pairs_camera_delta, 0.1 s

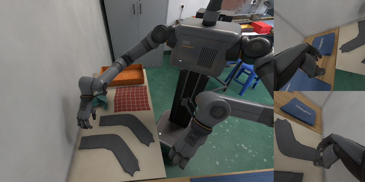R -251 173 740, 5 69 72, -27 71 -65, 36, tips 17 20 124, 26 73 125, 6 74 125, -15 73 121. L 160 233 505, 6 70 72, 71 -54 46, 36, tips 17 -21 123, 26 -73 125, 6 -73 124, -15 -74 121. Base. Camera 780, -4 -70 -71

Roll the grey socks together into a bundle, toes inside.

R: position x=-4 y=+9 z=-4 rotation rx=-0.1 ry=+0.0 rz=+0.1 grip=+1 thumb thumb_x=+0 thumb_y=+0 thumb_z=+0 index index_x=+0 index_y=+0 index_z=+0 middle middle_x=+0 middle_y=+0 middle_z=+0 ring ring_x=+0 ring_y=+0 ring_z=+0 | L: position x=-36 y=+13 z=+25 rotation rx=+0.3 ry=+0.4 rz=+1.0 grip=+1 thumb thumb_x=+0 thumb_y=+1 thumb_z=+0 index index_x=+0 index_y=+0 index_z=-1 middle middle_x=+0 middle_y=+0 middle_z=+0 ring ring_x=+0 ring_y=+0 ring_z=+0 | base forward=+0 left=+0 turn_left=+0.0
